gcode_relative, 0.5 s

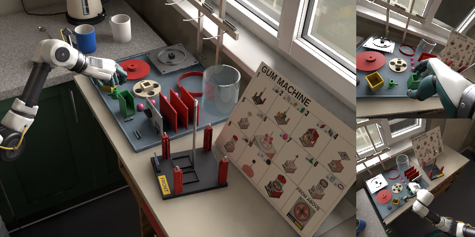R 566 -294 126, 31 5 -95, 62 -77 16, 53, tips 15 13 125, 24 81 125, 7 80 125, -10 40 66, -21 39 60. Base. Camera -274 -1089 969, 63 40 -66, 54 -84 0

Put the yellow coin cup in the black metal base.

G91 G1 X2.0 Y-2.6 Z-1.8 A0.3 B0.1 C0.0 S52.2
M100 (base) 0.6 -1.2 -0.1
